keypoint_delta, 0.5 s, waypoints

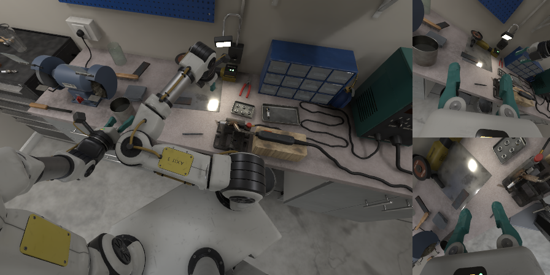R 5 519 532, 9 92 39, 76 19 -62, 38. L -280 498 342, 27 29 92, 93 -32 -18, 72. Camera 814, 0 87 49, 100 0 0

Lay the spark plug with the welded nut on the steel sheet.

R469580522582508466531494445 L500500500500500500500500500
